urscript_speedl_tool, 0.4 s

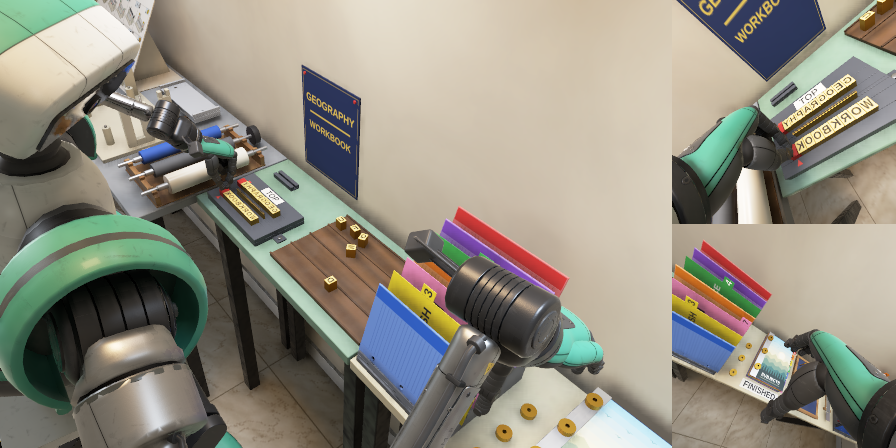R 197 492 337, 0 100 0, 82 0 58, 96, tips 15 -12 123, 21 106 124, 4 106 125, -13 107 122, -28 104 102. L -262 738 1030, -1 100 0, -80 -1 -60, 0, tips 15 -42 124, 17 -52 125, 7 -44 72, -10 -40 64, -21 -39 58. Base. Camera 1585, 0 64 77, 100 0 0

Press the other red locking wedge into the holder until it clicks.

speedl(in_tool([0.000, 0.000, 0.000, 0.00, 0.00, 0.00]), a=5) # right
rq_move(0) # right
set_thumb([0.000, 0.000, 0.000]) # right
set_index([0.000, 0.000, 0.000]) # right
set_middle([0.000, 0.000, 0.000]) # right
set_ring([0.000, 0.000, 0.000]) # right
set_little([0.000, 0.000, 0.000]) # right
speedl(in_tool([-0.005, 0.000, 0.036, 0.00, 0.00, 0.00]), a=5) # left
rq_move(254) # left
set_thumb([0.000, -0.007, -0.002]) # left
set_index([0.002, 0.007, -0.002]) # left
set_middle([0.000, 0.000, -0.007]) # left
set_ring([0.000, 0.000, -0.008]) # left
set_little([0.000, 0.000, -0.006]) # left
set_base([0.000, 0.000, 0.000])
